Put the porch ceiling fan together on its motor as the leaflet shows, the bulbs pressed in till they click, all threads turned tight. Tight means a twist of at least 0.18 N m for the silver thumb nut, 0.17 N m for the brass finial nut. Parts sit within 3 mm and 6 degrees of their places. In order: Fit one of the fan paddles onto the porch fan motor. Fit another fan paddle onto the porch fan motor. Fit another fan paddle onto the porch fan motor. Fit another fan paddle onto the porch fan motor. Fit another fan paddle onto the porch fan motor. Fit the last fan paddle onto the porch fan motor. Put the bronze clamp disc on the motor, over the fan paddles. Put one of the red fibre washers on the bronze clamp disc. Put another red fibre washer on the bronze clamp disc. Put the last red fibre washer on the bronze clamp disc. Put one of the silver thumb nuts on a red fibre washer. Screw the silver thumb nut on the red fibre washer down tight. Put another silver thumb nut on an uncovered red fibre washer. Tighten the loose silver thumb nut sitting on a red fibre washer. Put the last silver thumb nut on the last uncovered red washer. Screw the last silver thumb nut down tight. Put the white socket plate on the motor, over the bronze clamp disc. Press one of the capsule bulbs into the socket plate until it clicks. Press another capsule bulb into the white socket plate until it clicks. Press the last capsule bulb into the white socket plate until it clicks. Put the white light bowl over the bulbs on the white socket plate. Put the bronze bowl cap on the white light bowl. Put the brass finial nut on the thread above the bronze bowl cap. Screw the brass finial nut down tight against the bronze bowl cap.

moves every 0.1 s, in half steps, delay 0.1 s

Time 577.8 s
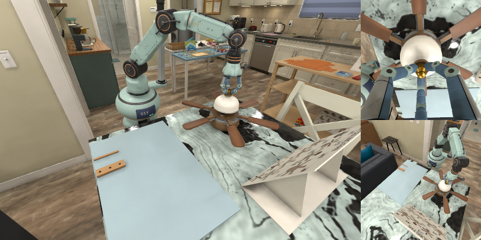C535 R563595446500600500495500400018t500483645i517507645m486509645e485518481

R502498500500526500500
R500498500500524500500i474493485m521484484
R500498500500524500500
R500498500500524500500i473495485m520482484
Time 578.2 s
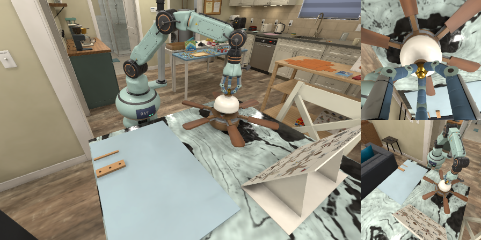C535 R563595446500600500476500403018t500484645i517505645m487511645e486518481

R500498500500522500500
R500498500500520500500m519480485
R500498500500520500500
R500498500500518500500i472496485
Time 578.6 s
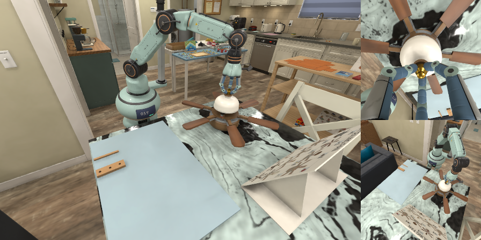C535 R564595446500600500461500408018t500483645i517506645m487511645e486518481

R500498500500518500500
R500498500500518500500i472497485m518479485
R500498500500516500500
R500498500500514500500m518478484
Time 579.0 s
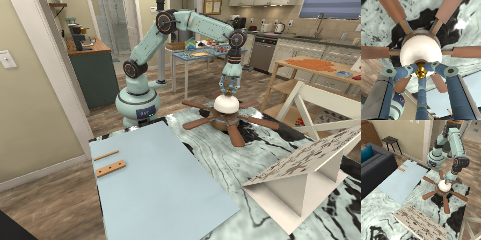C535 R564596446500600500449500414018t500483645i516507645m487511645e486518481

R500498500500512500500
R500498500500510500500
R500498500500508500500
Rt501517491m518478485
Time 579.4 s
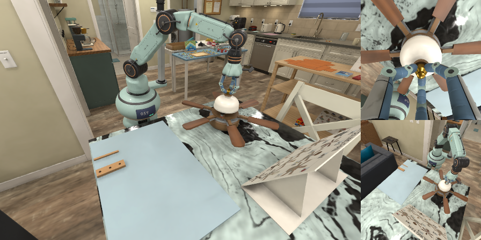C535 R564595446500600500443500418018t500483645i515508645m486510645e486518481

hold
hold
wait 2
R500496502
hold
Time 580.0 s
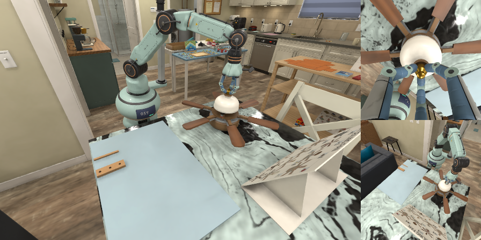C535 R564595446500600500442500418018t500483645i515509645m485509645e486518481

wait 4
R500496500500494498500t500509496i487496494m511490493
R500496500500486498500t500499500i499500500m501500500
R500496500500480500500t500498500i502501500m498501500
R500498500500476500500t500496500i503502500m497502500
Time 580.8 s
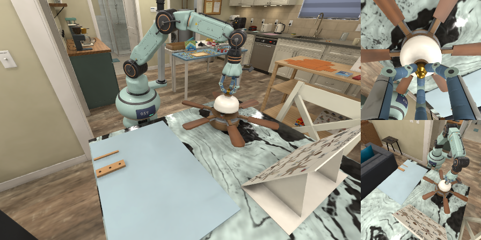C535 R564595446500600500447500415020t500483645i515509645m485509646e486518481

R498496500500480500500i503502499m497502499
R498494500500486500500
R500498500500492500500t500498500i502501500m497501500
Rt500497501i503501501m497501501
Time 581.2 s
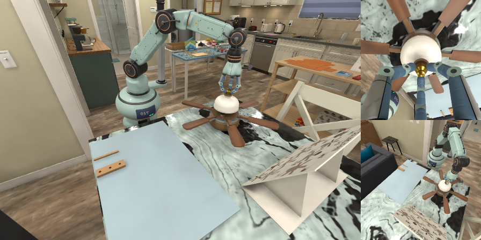C535 R563594446500600500460500408027t500479645i519512645m481511645e485518481

Rt500496501
Rm498501501
Ri502501501
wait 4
R500490500t500487500i511506500m489506500
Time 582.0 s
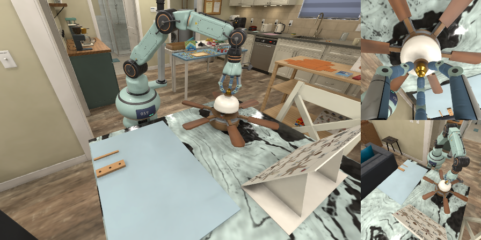C535 R564594446500600500462500408035t500475646i522513646m478513647e485518481

R498476500
R489450497500496500500t500490500i509505500
R474432488500488500500
R444440473500476500500
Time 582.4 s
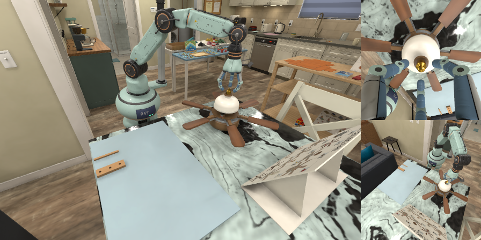C535 R563589446500600500463500407057t500463646i532518647m469518647e484516482

R413460460500464502500
R395474454500458502500
R391482454498454500500
R393484453498454500500
